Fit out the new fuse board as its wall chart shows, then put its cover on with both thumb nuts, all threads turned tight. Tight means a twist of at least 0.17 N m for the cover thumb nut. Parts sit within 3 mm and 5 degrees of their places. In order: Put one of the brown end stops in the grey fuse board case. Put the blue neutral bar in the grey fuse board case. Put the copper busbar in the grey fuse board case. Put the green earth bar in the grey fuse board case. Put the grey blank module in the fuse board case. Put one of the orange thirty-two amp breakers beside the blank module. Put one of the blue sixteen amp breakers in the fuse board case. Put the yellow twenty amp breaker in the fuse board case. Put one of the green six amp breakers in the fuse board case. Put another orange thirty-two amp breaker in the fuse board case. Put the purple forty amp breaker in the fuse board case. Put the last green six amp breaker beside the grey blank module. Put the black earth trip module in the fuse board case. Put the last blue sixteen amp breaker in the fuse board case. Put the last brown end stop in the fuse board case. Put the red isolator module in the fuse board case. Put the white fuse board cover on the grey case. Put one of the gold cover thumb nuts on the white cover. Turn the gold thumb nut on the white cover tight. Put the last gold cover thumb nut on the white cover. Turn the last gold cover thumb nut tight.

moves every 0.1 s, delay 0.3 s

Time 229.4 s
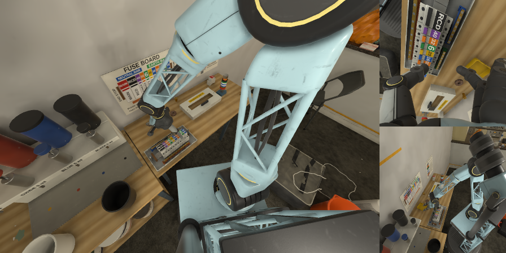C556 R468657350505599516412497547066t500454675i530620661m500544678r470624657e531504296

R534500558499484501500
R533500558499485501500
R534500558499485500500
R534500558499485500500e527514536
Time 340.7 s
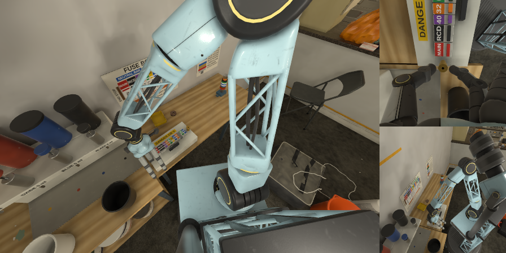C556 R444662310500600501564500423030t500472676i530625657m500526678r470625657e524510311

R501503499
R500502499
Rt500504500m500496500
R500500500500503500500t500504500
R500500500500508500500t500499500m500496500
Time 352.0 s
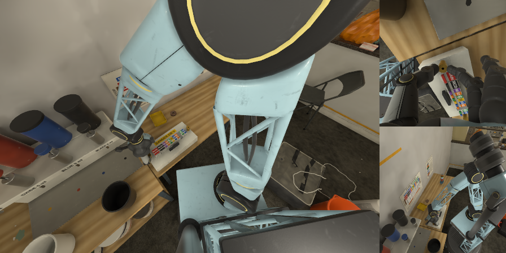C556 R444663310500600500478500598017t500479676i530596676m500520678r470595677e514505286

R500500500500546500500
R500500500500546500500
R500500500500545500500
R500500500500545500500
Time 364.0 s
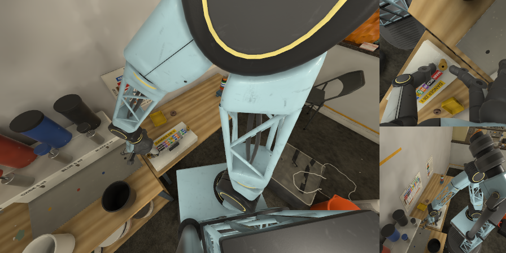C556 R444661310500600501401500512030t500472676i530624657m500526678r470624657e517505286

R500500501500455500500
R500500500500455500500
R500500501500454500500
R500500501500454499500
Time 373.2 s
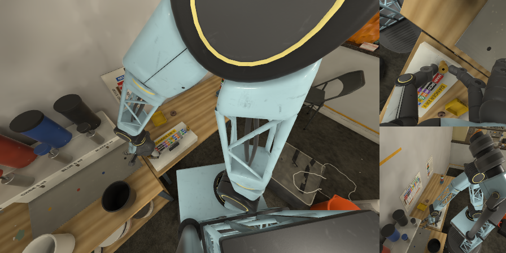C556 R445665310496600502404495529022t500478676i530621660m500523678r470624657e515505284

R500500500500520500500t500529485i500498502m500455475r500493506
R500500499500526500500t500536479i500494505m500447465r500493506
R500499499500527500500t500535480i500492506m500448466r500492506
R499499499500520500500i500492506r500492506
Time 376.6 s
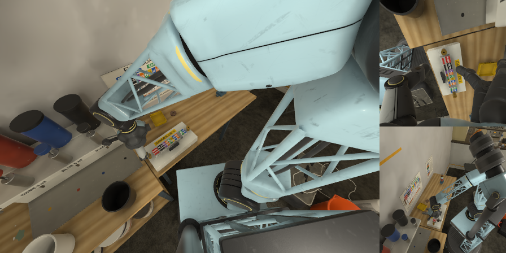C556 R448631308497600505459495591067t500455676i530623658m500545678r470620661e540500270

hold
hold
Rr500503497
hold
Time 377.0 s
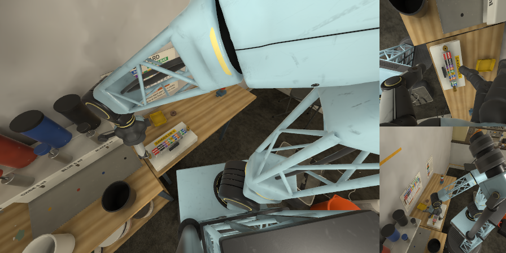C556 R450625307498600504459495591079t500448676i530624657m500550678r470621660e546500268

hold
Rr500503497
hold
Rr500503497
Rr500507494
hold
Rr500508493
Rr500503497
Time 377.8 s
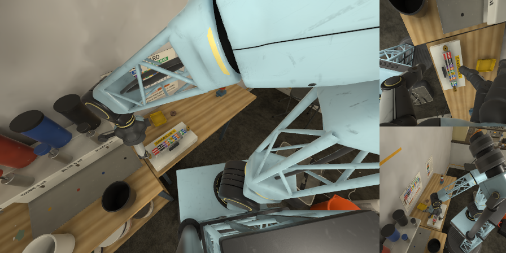C556 R450625307498600504459495591079t500448676i530624657m500550678r470618663e545500268

hold
hold
hold
hold
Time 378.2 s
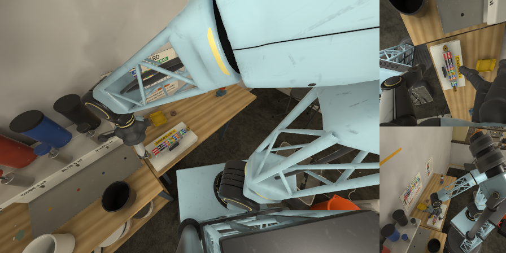C556 R450625307498600504459495591079t500448676i530624657m500550678r470625657e545500268

hold
hold
hold
hold
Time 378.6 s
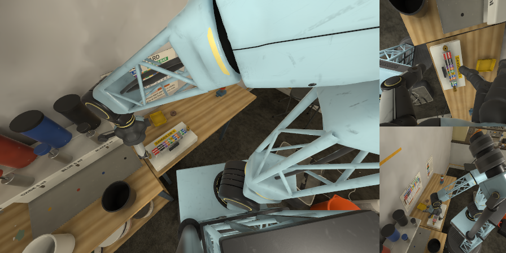C556 R450625307498600504459495591079t500448676i530624657m500550678r470625657e545500268

done
